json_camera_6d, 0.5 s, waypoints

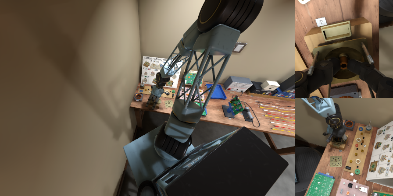R 70 9 946, -16 58 80, -44 68 -59, 8, tips 0 -17 175, 30 108 171, 0 14 177, -30 108 171. Base. Camera 836, 0 -60 -80
{"arm": {"position": [0.070, 0.009, 0.946], "rotation": [0.883, 0.445, -0.148, -0.440, 0.679, -0.588], "gripper": 0.008, "thumb": [0.000, -0.017, 0.175], "index": [0.030, 0.108, 0.171], "middle": [0.000, 0.014, 0.177], "ring": [-0.030, 0.108, 0.171]}, "base": [0.000, 0.000, 0.000]}

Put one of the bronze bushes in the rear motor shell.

{"arm": {"position": [0.070, 0.016, 0.955], "rotation": [0.883, 0.444, -0.148, -0.440, 0.679, -0.588], "gripper": 0.000, "thumb": [0.000, 0.004, 0.166], "index": [0.030, 0.108, 0.170], "middle": [0.000, -0.019, 0.159], "ring": [-0.030, 0.108, 0.170]}, "base": [0.000, 0.000, 0.000]}
